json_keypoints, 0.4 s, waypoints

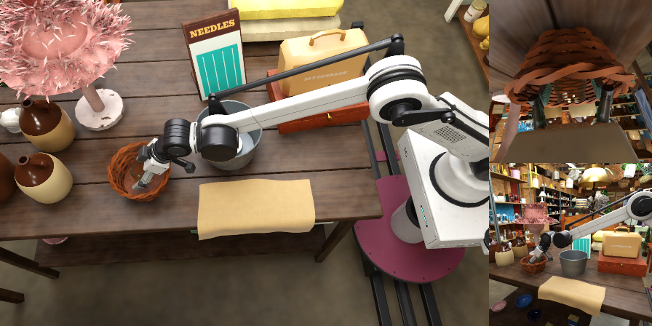R 1009 -47 50, 59 -3 -81, 5 100 0, 80. Camera 720 436 1041, -2 -45 -89, -100 6 -1
{"arm": {"points": [937.8, -42.9, 146.9, 1006.0, -96.5, 50.1, 1011.2, 3.2, 50.1]}}

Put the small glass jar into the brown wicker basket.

{"arm": {"points": [937.4, -43.0, 164.1, 1005.6, -96.6, 67.3, 1010.7, 3.2, 67.2]}}
